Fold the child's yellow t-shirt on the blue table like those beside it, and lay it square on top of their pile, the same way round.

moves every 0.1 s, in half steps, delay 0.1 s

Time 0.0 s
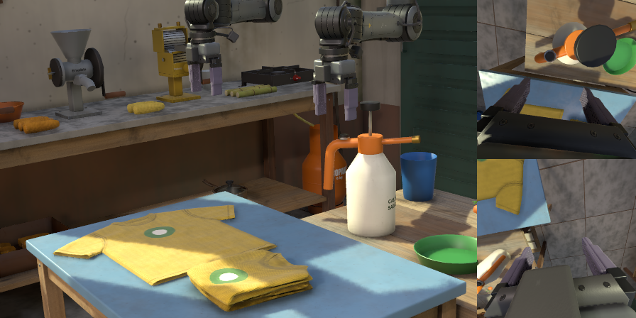C514 R477572726500600500443500582094e521520806 L556581666500600500557500418094e610534738

hold
B501503500
B502509499
B504519498
B506529497
B508537496
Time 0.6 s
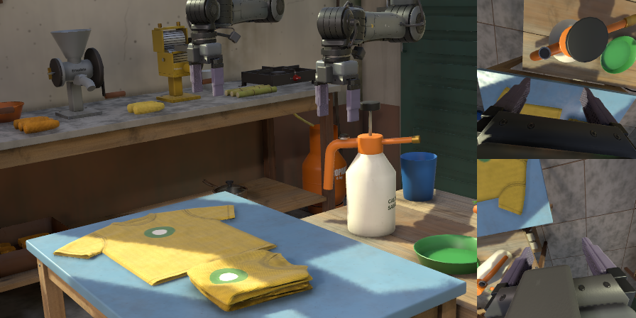C514 R479572722500600500443500582094e522520802 L557581661500600500556500417094e611534734

B510545495
B511551495
B512557494
B514561493
B515564493
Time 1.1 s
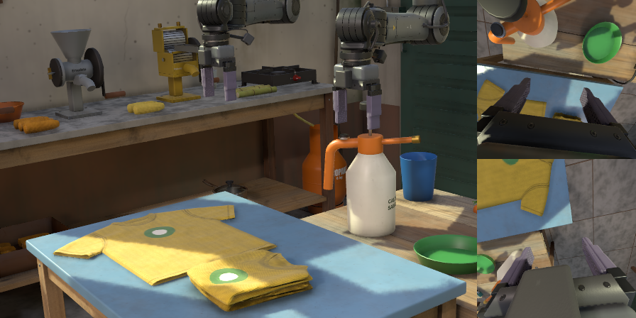C514 R489572695500600500445500584094e535520773 L566581632500600500555500416094e622534703

B515566493
B514566493
B514565493
B514562494
B513559494
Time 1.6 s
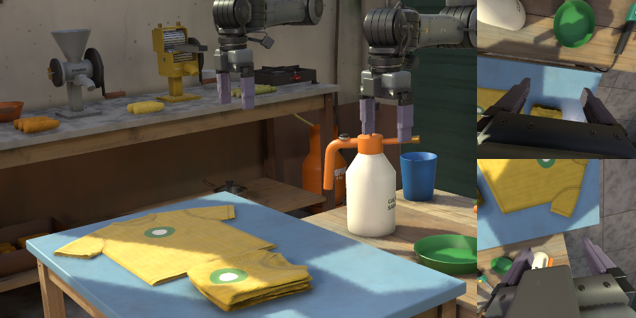C514 R499572666500600500447500585094e545520746 L574581601500600500553500415094e631534674

B512554494
B510547495
B509540496
B507532497
B505524497
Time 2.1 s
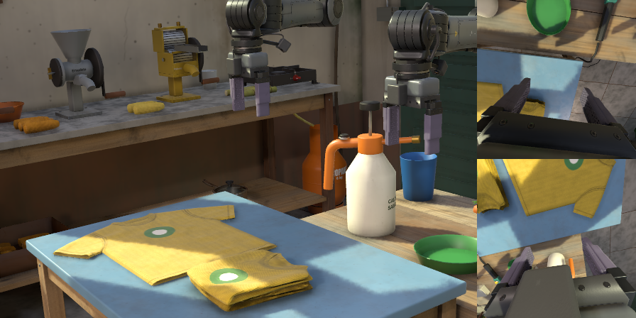C514 R506572642500600500449500586094e555520720 L581581576500600500551500414094e639534647

B503514498
hold
hold
hold
hold
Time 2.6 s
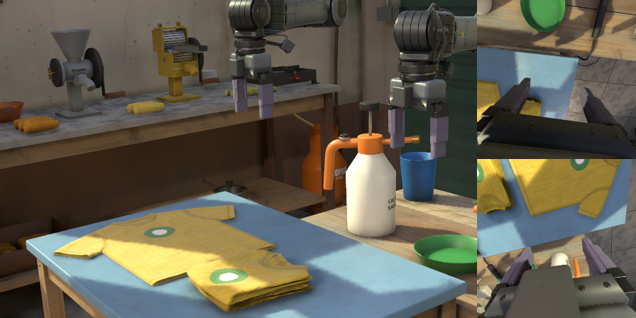C514 R508572639500600500449500586094e557520714 L581581572500600500551500414094e641534640

hold
hold
R498500502 L498500502
R492500506500492500500 L488498505500506500500
R483500511500486500496 L475496510500514500496
R477498513500482500500 L465496514500518500500
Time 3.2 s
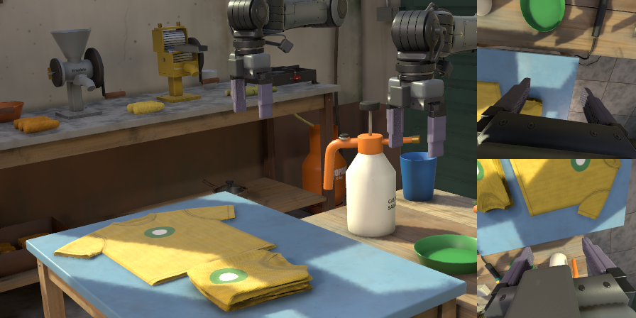C514 R507572639500600500446500584094e557520714 L580581573500600500548500412094e640534640

R473498516500478500493 L461494516500520500493
R471498520500476500500 L459494516500522500500
R469498522500474500496 L455494519500522500492
R467498522500472500500 L453494521500524500500
R465500522500472500497 L449492521500526500496
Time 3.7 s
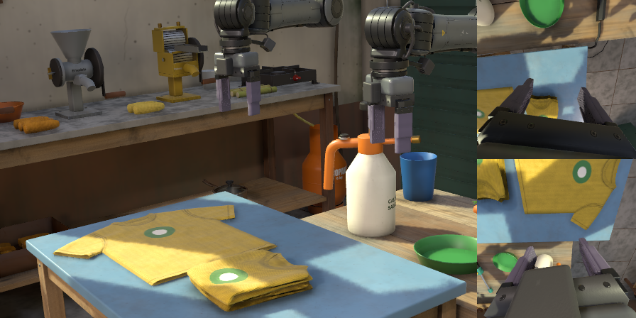C514 R499571644500600500429500570083e554520716 L569579577500600500529500404084e636533638

R463500524500470500500 L445492521500528500500
R463498524500468500496 L443492523500530502496
R461496526500468500500 L443492525500530502500
R459498526500468500496 L441492523500530500496
R459500526500466500500 L439490524500532500500
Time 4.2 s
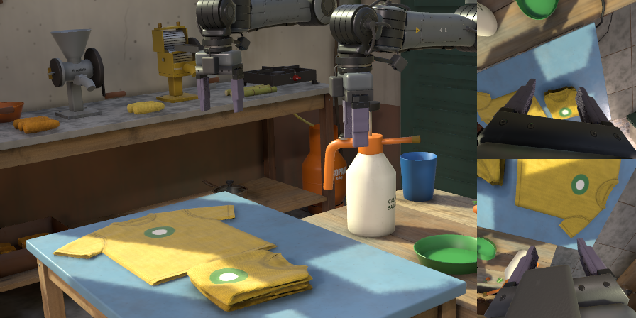C514 R489571651500600500411500546072e550519718 L554577584500600500502500400072e629532636

R457498527500464500495 L439490526502532500496
R458496529500464500500 L440492528502532500500
R458498529500464500497 L437492526500532500496
R457498527500466502500 L437490524500532500500
R457498527500466500496 L437490524500532502496
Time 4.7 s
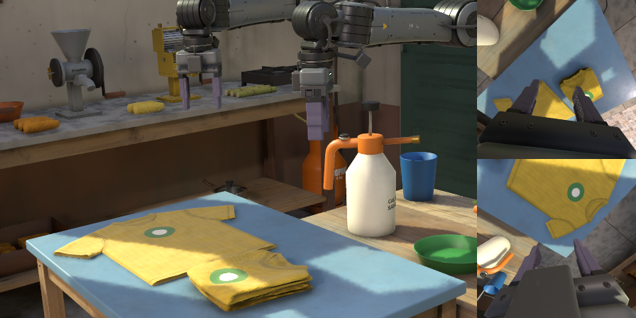C514 R477570659500600500401500513064e543516719 L537575591501600500471500404064e617528634

R459498526500466500500 L439492526500530502500
R459498526500466500496 L441492525500530500496
R461498526500468500500 L443492523500530500500
R461498524500468500497 L443490523500530500497
R463498524500468500500 L447492523500528500500
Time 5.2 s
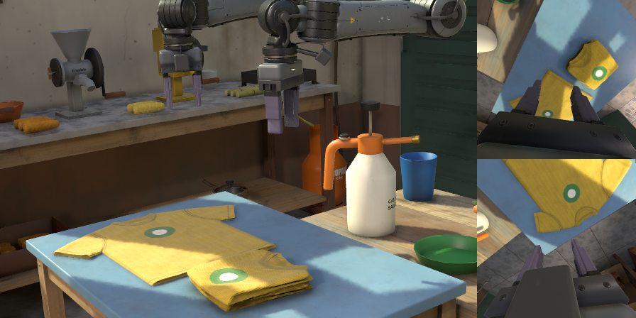C514 R466570666500600500402500481053e535511721 L520572598500600500444500417053e605522632

R465498524500470500497 L449492521500526502497
R467498522500474500500 L451492521500526502500
R469498520500474500497 L453494521500524500500
R471498520500476500500 L457494517500522500500
R473500518500478500500 L461494514500520500496
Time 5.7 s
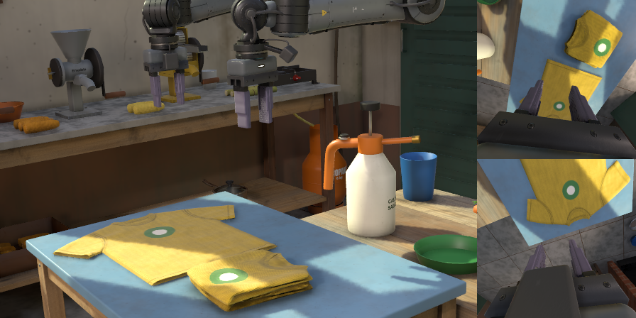C514 R457570673500600500410500455047e526505724 L507571604500600500426500433050e594515630

R477500515500480500500 L467496514500518500500
R481498513500484500500 L471496512500514500500
R488498509 L484496507500508500500
R496500504500498500497 L496498502
R500502500500498500497
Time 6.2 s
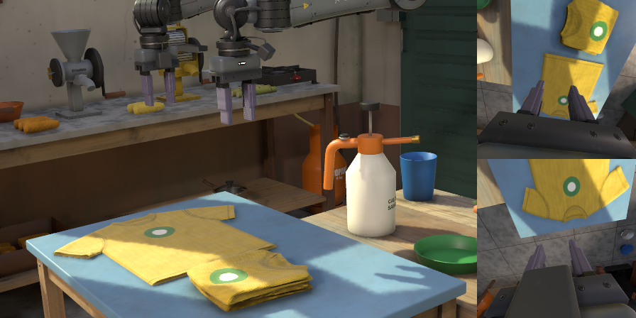C514 R452569676500600500417500444047e521500726 L500569607500600500418500443046e586508629

hold
hold
L500500500
R502500500500502500497
hold
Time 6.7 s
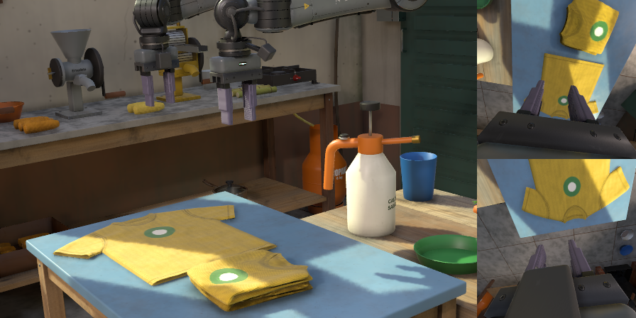C514 R452569676500600500418500443044e521500726 L500569607500600500418500443046e587508629

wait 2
R500502500 L500502500
R500508500e500510502 L500510500e500510502
R500518500e500522502 L500520500e500522502
R500530500e500532502 L500528500e500532500
R500538500e500538500 L500536500e500538500
